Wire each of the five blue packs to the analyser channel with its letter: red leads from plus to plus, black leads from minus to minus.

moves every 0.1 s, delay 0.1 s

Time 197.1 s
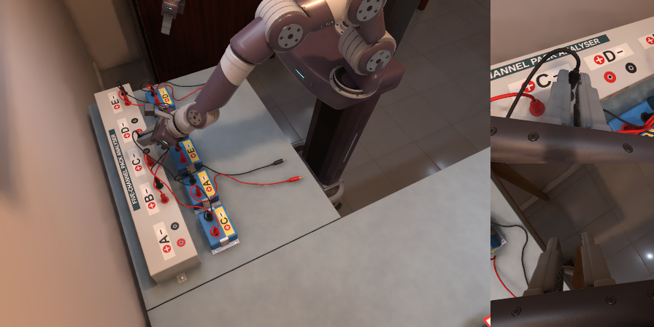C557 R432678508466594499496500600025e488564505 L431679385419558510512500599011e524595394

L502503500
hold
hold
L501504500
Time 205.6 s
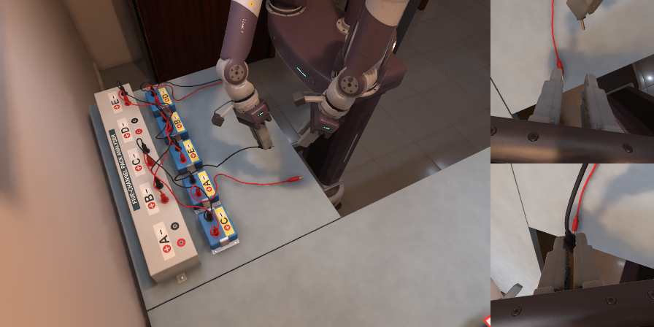C557 R518678379537586464446551567011e515579443 L542668378466594503512501599025e571548396

R462472471479501519500
R459476469481502521500
R457480467483503523500
R457484466485504524500
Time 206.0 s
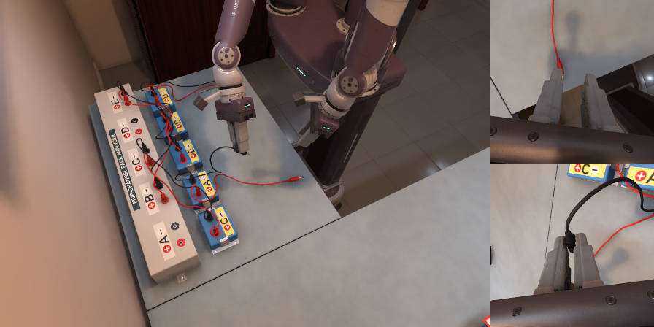C557 R501666366512578439431551552011e515575449 L543668378466594503512501599025e571548396

R458491467488506525500
R459496468492508526500e504526489
R466502473496508525500
R474508479499508522500
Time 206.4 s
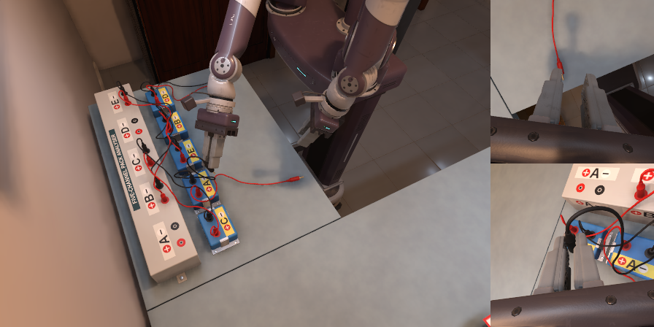C557 R482664351479567428420530552011e516584447 L542668378466594503512501599025e571548396

R480510484501508519500e509541490
R486512488502507516500e508536489
R492513493503506513500e507528488
R495511495503505510500
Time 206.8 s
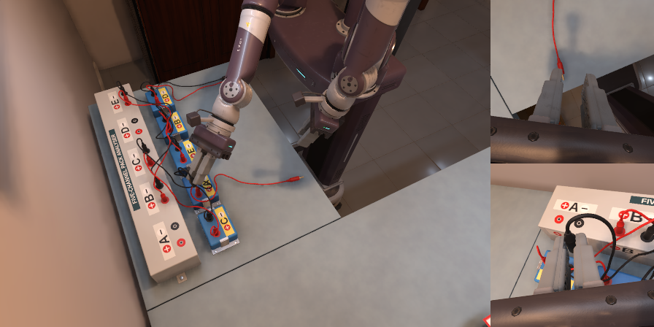C557 R474669345454560434421507561011e518599441 L542668378466594503512501599025e571548397

R499507497502503506500
hold
hold
hold
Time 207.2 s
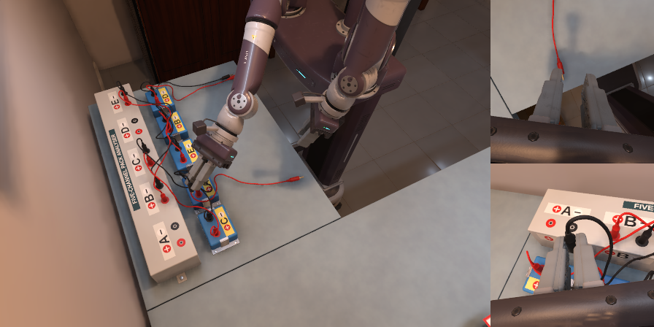C557 R473672343447558437423500564011e520605438 L542668378466594503512501599025e572548397

R493489491
R484480480
R479487473
R477500471
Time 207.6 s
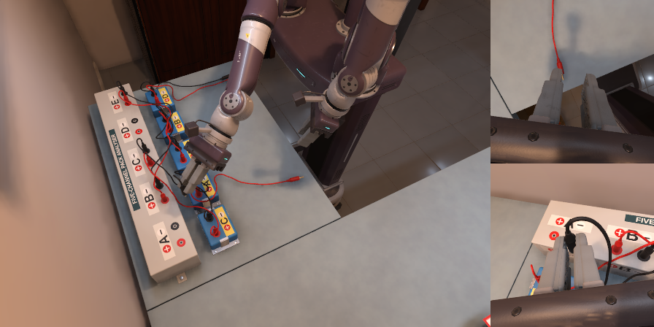C557 R469667337448558437423500564011e518603434 L543668378466594503512501599025e572548397

R482516477
R488528485
R494530492
R498527498
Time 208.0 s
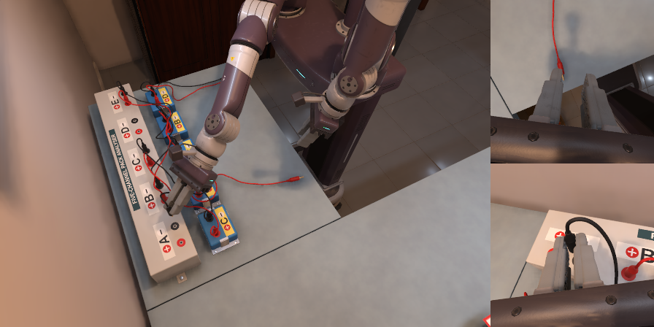C557 R462676328448558438423500564011e513613426 L542668377466594503512501599025e572548397

R500521501
R501515501
R501508501
hold
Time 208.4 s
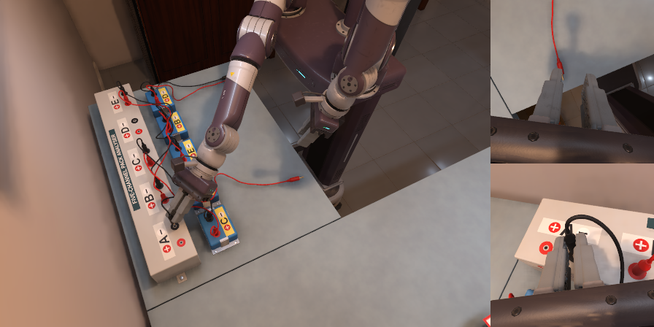C557 R461684327448558437423500564011e512624425 L542668378466594503512501599025e572548397

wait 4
R500499502
hold
hold
hold
R501503502
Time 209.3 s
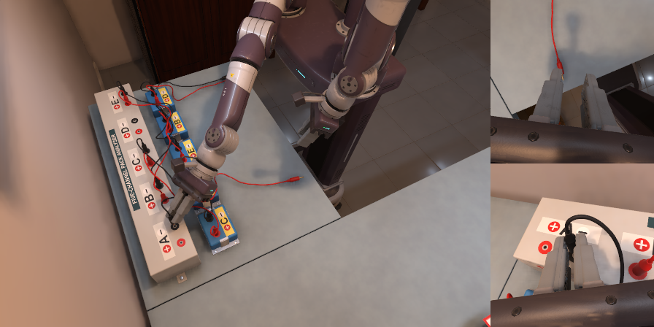C557 R461685327448558437423500564011e512625425 L542668378466594503512501599025e572548397

R502507502
R501509502
R501508501
R501511502
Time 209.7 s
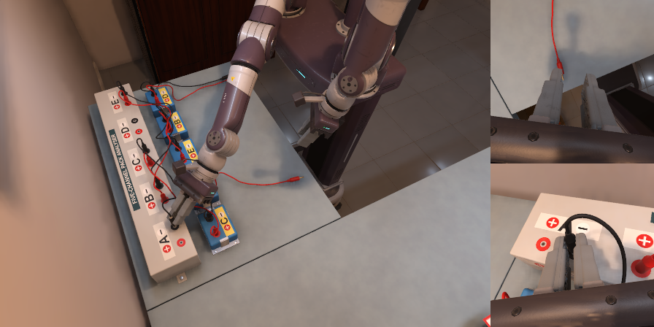C557 R461688327448557437423500564011e512627425 L542668378466594503512501599025e572548397

R501513503500500500500
R501517502
R501517503
R501517503
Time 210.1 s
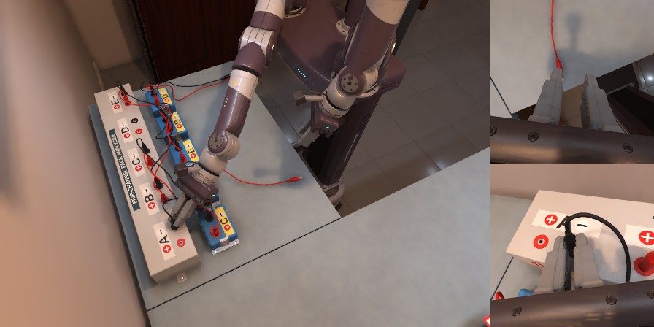C557 R461690327446555436423500564011e512632425 L543667378466594503512501599025e571548397

R500517503
hold
hold
R501514503
R501515503
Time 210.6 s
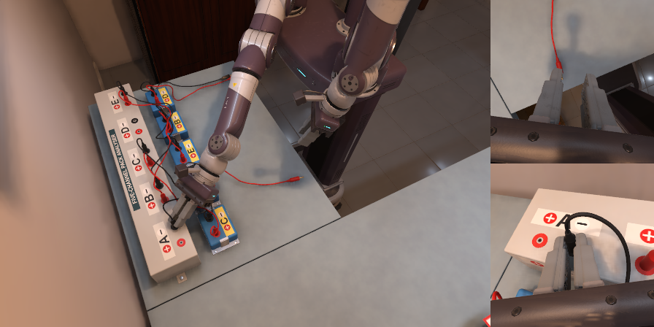C557 R461691327446555436423500564011e512634425 L543667378466594503512501599025e571548397

hold
hold
hold
R501508503
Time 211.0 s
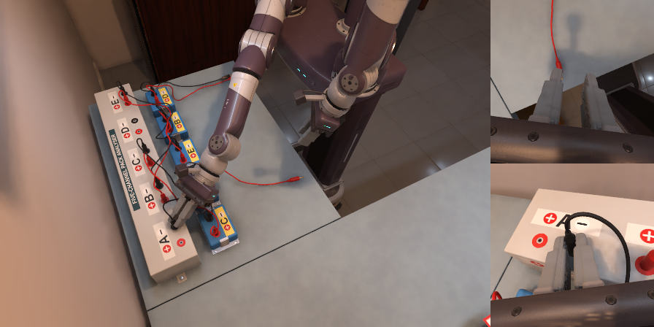C557 R461691327446555436423500564011e513634425 L543667378466594503512501599025e571548397

R501501502
R501500502
R501499502500500499514
R501499502500500500500
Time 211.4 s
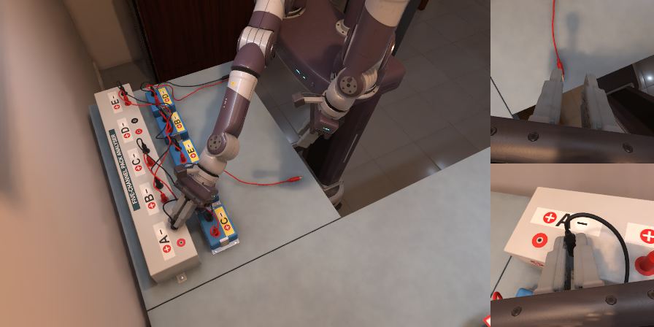C557 R461691327447557437423500564011e512631425 L542668377466594503512501599025e571548397

hold
hold
R500499502
hold
hold
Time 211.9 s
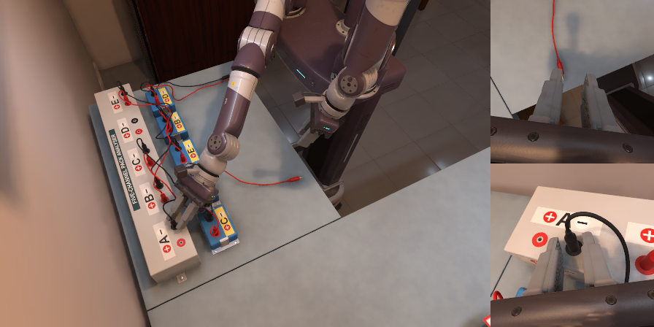C557 R461691327447557437423500564025e512631425 L542668378466594503512501599025e572548397

hold
R501498502
R505493507
R510486512
R515480518
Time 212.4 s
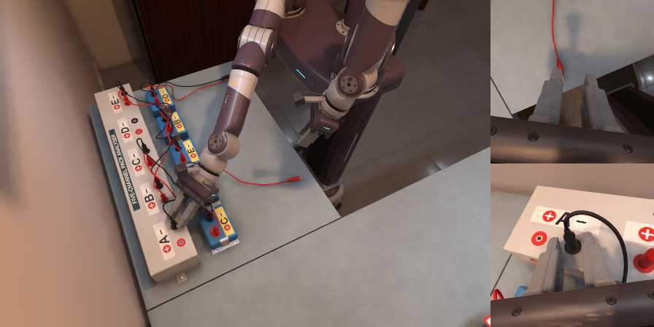C557 R462690328447557437423500564025e513629425 L542668378466594503512501599025e572548397

R517476524501500499500
R511477534504500496500 L500502501495497497500
R504480543507500494500 L500507499490493493500
R497483550507500494500 L500517498489491489500
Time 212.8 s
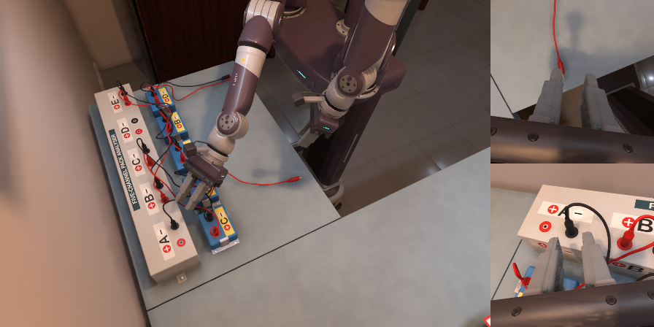C557 R468681338449560438423500564025e516614433 L542668377468595500510503599025e571548399

R494486554506500495500 L500527496491491486500
R494489554506501496500 L500537495495491484500
R493490553505501496500 L500543494498491483500
R492491553505500496500 L500543494501492483500
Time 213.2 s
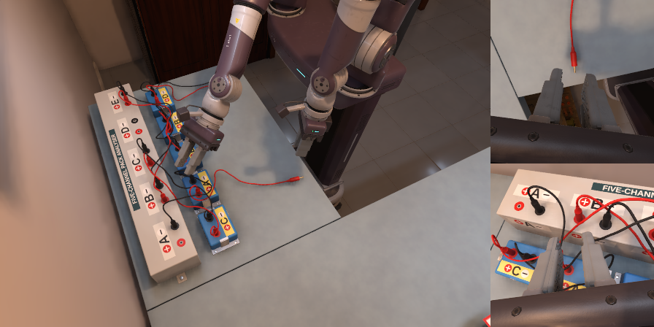C557 R466674360453568443423500564025e515595446 L542680376489598486498514599025e563558398

R491491554505500497500 L499540495504493483500e445535465
R491491554504500497500 L499534497506494485500
R492491553504501497500 L499526499508495489500
R492491554504501497500 L500519499508496491500
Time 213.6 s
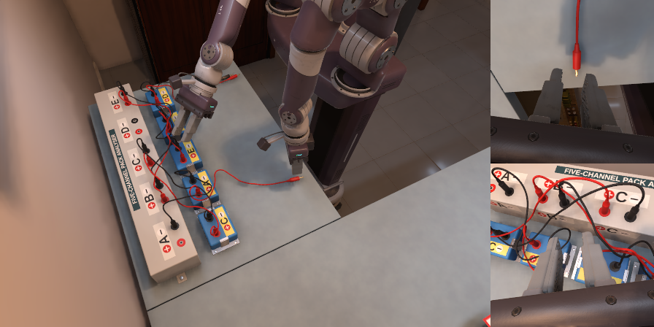C557 R461670383457573447423500564025e514583460 L541698373515599492490509599025e540573383

R492491554504500497500 L501514500507497493500
R492491554504500497500 L501507501504499496500
R492491555504500497500 L500502501
R492492554504500497500
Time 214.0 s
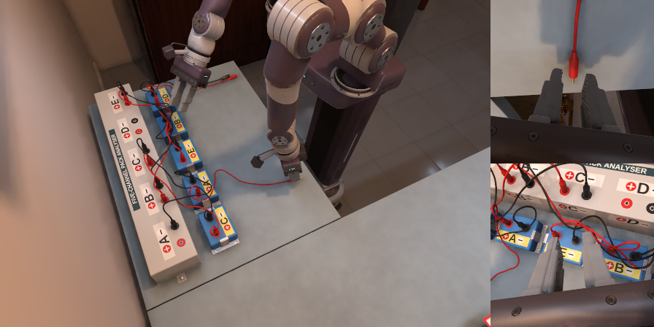C557 R457666406460577451423500564025e514573472 L542705373526596504486500599025e528580372

R491492554504501498500
R491492553504501498500 L500499500
R491492553504500497500
R491493553504500497500
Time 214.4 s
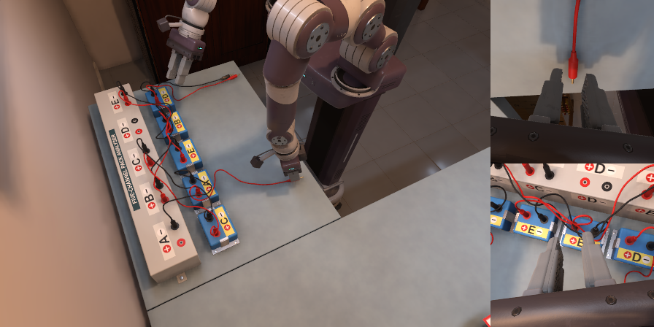C557 R453662429462581455423500564025e514564482 L541705373526596503487500599025e528580372

R491493554504500497500
R491492554504500497500
R491492554504501497500
R491493553505501497500
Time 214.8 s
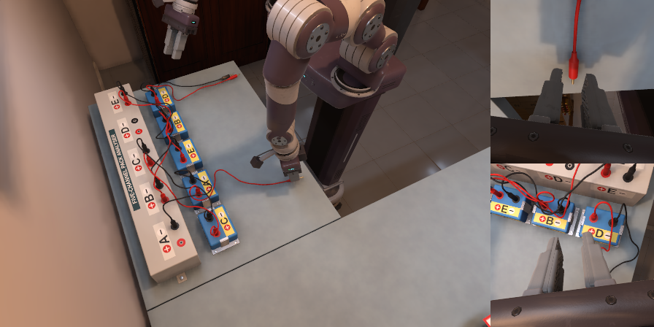C557 R449659452466585458423501564025e511557490 L541705373526596503487500599025e528580372

R491493553505500497500
R491493553505500496500
R492493551506500496500
R493494544506500496500
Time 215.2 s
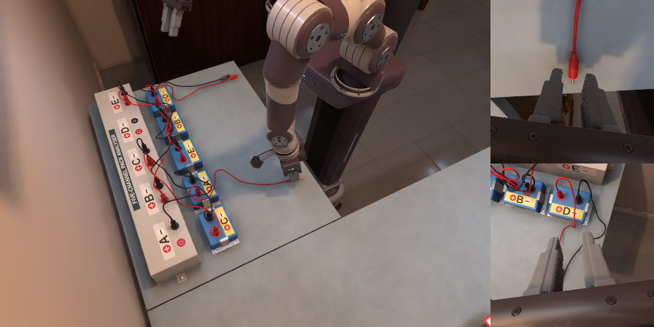C557 R444655474471588464423501564025e508553498 L541705373526596503487500599025e528580372

R494495535505501496500
R496496526506501496500
R497496519506500496500
R499498510504500497500
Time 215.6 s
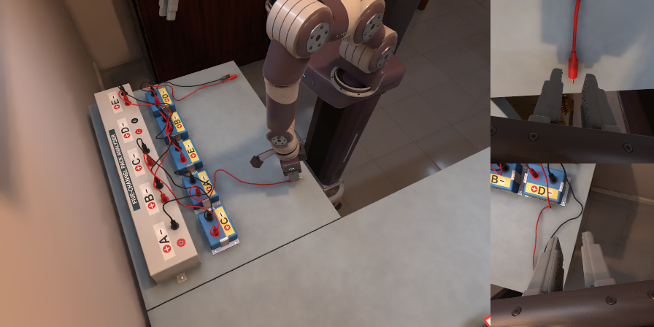C557 R441653490476592471423500564025e506552502 L541705373526596503487500599025e528580372

hold
R501499501
hold
hold
R501499500
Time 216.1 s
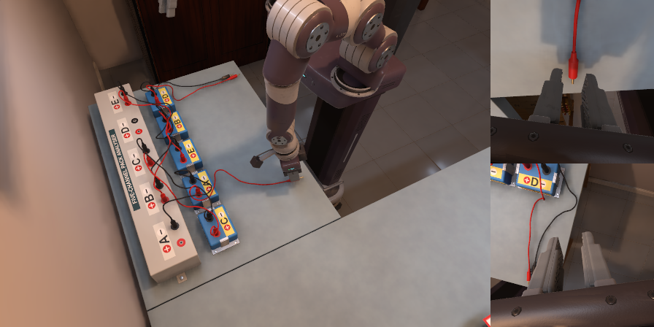C557 R440653492478594474423500564025e505552502 L541705373526596503487500599025e528580372

R501499499
R501499498
hold
hold
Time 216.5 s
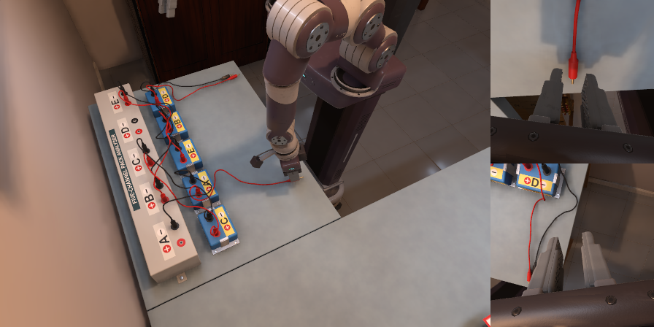C557 R440653492478594474423500564025e505552502 L541705373526596503487500599025e528580372

hold
L503502499501497494497
L504505499502494488500
L503508500503493485500
L502508501503494485500
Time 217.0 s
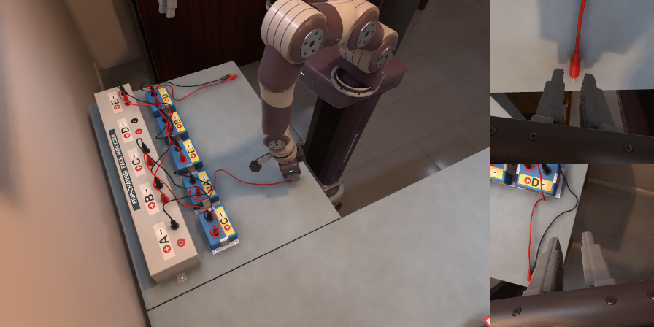C557 R441653492478594474423500564025e505552502 L542706373534594506482500598022e525583371

L502507501503494485500
L502507501503494486500
R502499500 L502508501502496492500
L501508501500499498500
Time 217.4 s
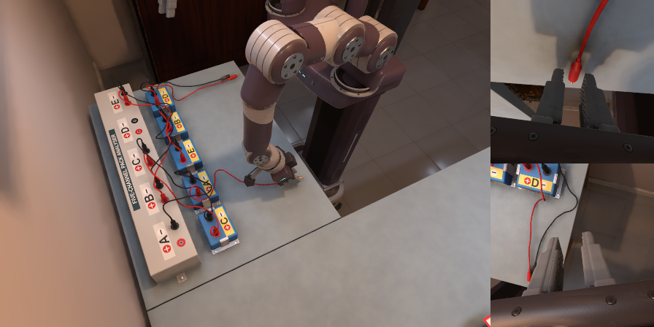C557 R440653492478594474423500564025e505552502 L542710373554583516472500596022e519594369

L501505500
L501502500500500500478
hold
hold
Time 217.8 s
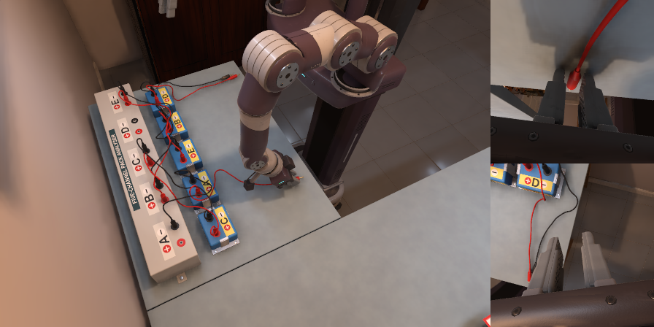C557 R441653492478594474423500564025e505552502 L543712373556581517471500596011e518597369

hold
L501499500
L501494500
L501488500499500502500
L500480500495500506500
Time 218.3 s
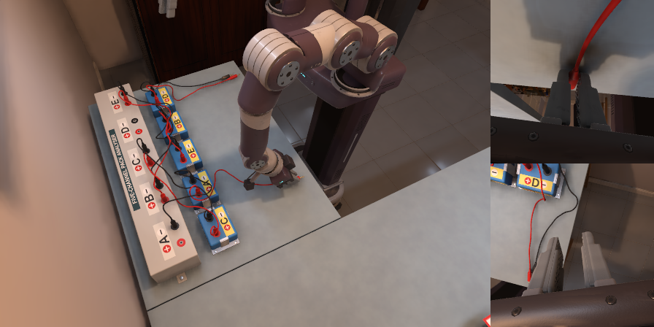C557 R441653492478594474423500564025e505552502 L542711373555582516471500596011e518596369

L499474499492500511500
L497470496489501514500
L495466492488501517500
L489463487487500521500
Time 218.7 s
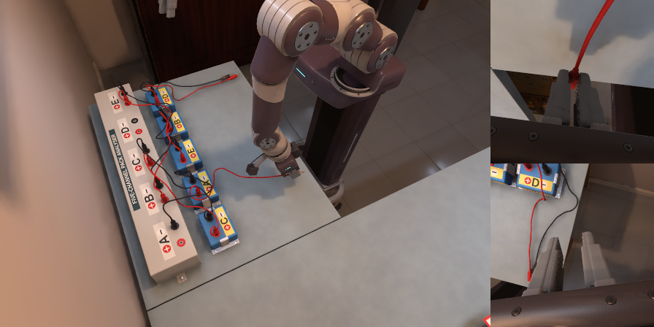C557 R441653492478594474423500564025e505552502 L541699372539592503472509595011e524580374

L484461482486500523500
L479461477487500525500
L474462472488500527500
L471466468489501526500
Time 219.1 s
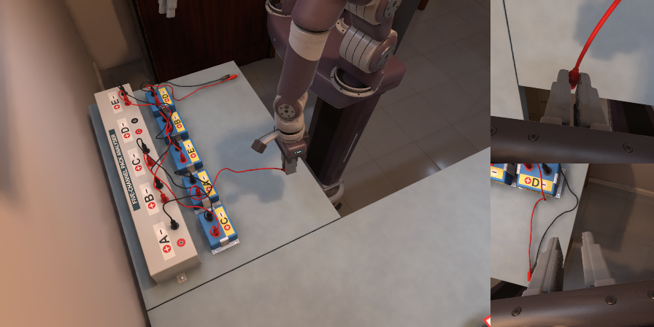C557 R441653492479594474423500564025e505552502 L533682363504599484467516593011e543560383

L468469465490503525500
L466473463491504525500
L465477462493504524500
L464481462495506523500
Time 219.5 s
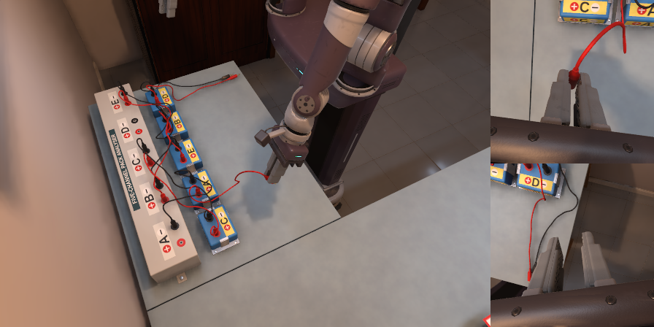C557 R441653492478594474423500564025e505552502 L519669347466590471464516592011e561558392

L463484462496507522500
L462488461497508521500e494521472
L463493462498510520500e490522463
L465499465500511518500
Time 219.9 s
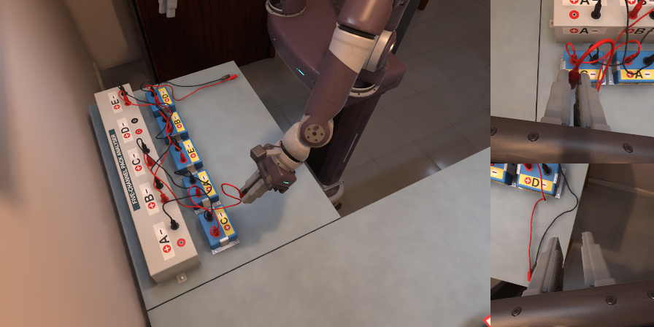C557 R441653492478594474423500564025e505552502 L502664331437573473471510595011e562566385

L468505469501512515500
L474510477502512511500
L481513485502511508500
L488514492502509505500
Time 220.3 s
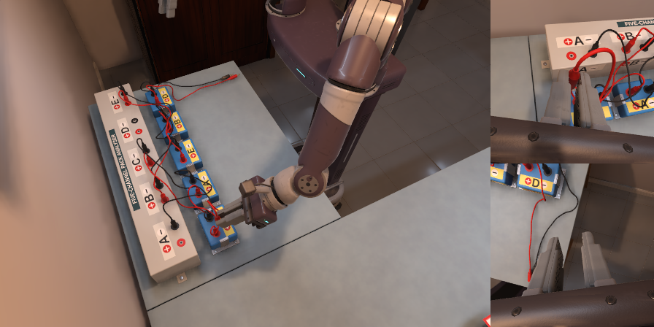C557 R441653491478594474423500564025e505552502 L489667319421560489488503599011e556579368

L493513497502506502500
L497507499501503501500
hold
L501499501500500500500
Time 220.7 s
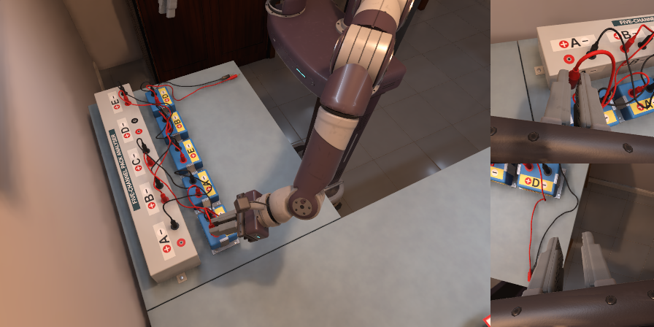C557 R441653492478594474423500564025e505552502 L486671317418557497496500600011e554587360

hold
L497497500
L483488499
L468481498
L459493497
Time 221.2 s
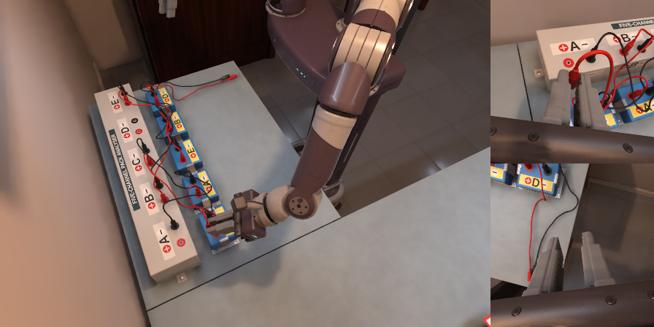C557 R441653492478594474423500564025e505552502 L483669317418557497496500600011e553586361

L458511497
L472526498
L488533500
L497529500
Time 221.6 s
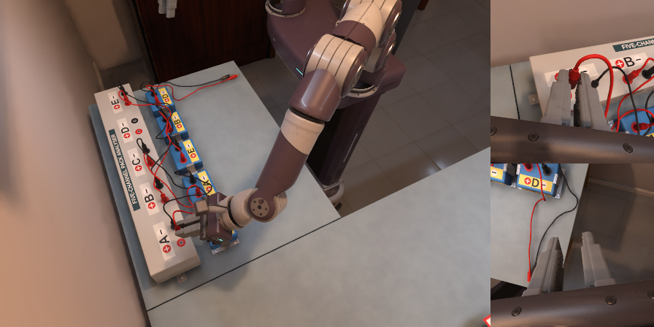C557 R440653492478594474423500564025e505552502 L467673315419558497496500600011e543593359

L501521501
L502511501
L501503501
hold
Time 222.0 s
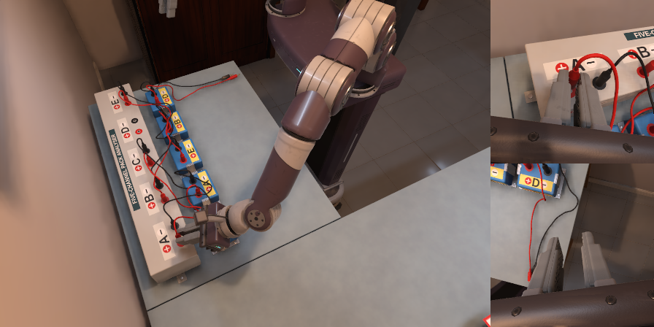C557 R441653492478594474423500564025e505552502 L466683315418557497496500600011e541601357

hold
hold
L501503501
L500507502
L500508501
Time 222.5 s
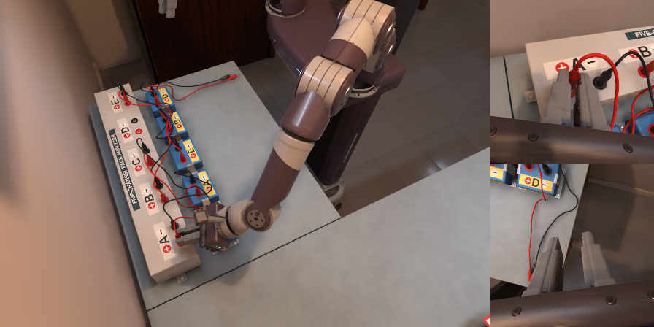C557 R441653492478594474423500564025e505552502 L466684315418558497496500600011e541601357

L501508501
L501510501
L501514501
L501515501
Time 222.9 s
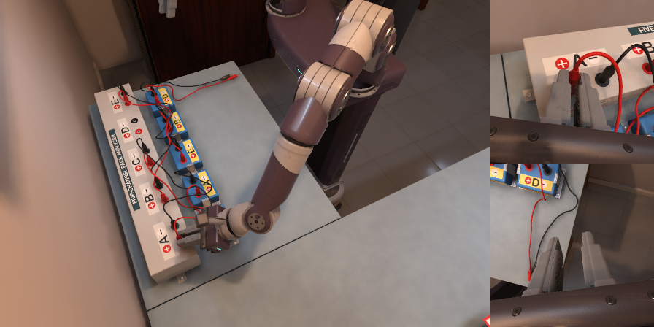C557 R441653492478594474423500564025e505552502 L465687315418557497496500600011e541605357

L501519501
L501518501
L501515501
hold
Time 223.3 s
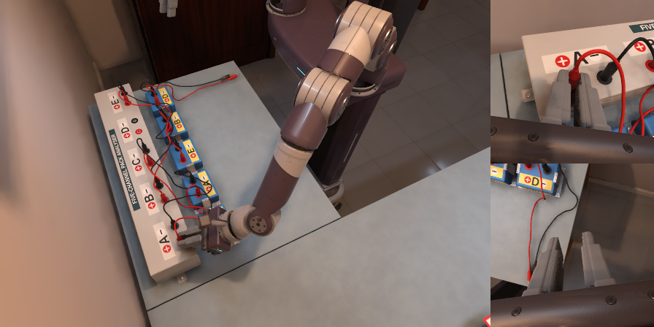C557 R441653492478594474423500564025e505552502 L465689316416554496496501600011e541608356

hold
L501508501
L501501501
L501500501
R501499500 L501500501500500498514
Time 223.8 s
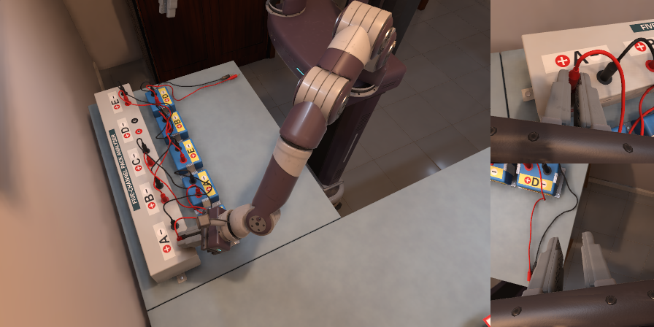C557 R441653492478594474423500564025e505552502 L465689316417556497496500600011e541606357

hold
hold
L501499500
L502498500
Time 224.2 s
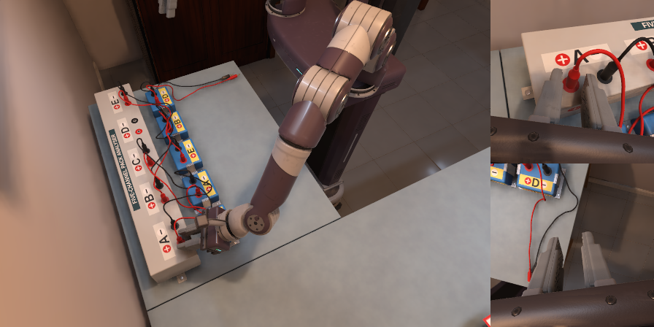C557 R441653492478594474423500564025e505552502 L465689316418558497496500600025e540606357

L508493501
L516486501
L522480502
L524478502500501499500
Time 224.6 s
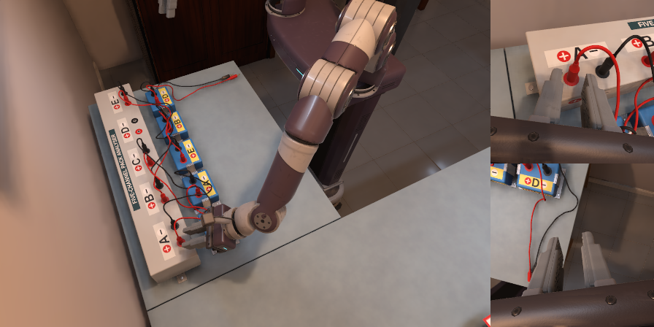C557 R441653492478594474423500564025e505552502 L470685316418558496496501600025e543602357

L517484501498506495500
L508492501495512491500
L504496502492516489500
L504497505491518488500
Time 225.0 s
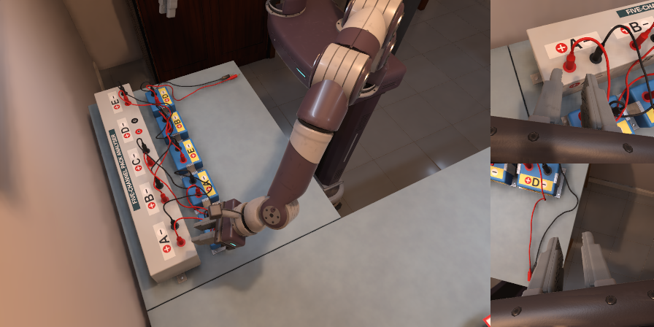C557 R441653492478594474423500564025e505552502 L476679316424565502508506599025e546594357

L505496509488520486500
L506496512485523485500
L505496517483525485500
L504497521482526486500
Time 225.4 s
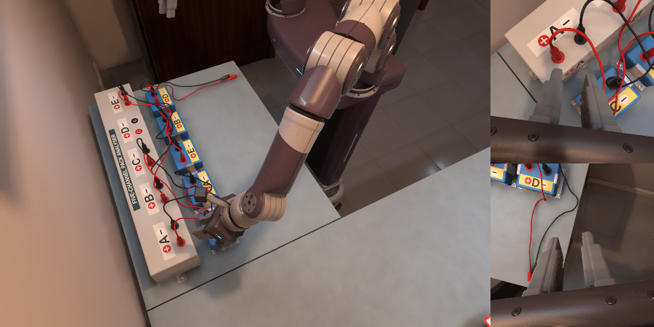C557 R441653492478594474423500564025e505552502 L478678320442581510542520589025e543589358

L504498525481527488500
L504499529480528489500
L504499533480528491500
L504500536480528492500
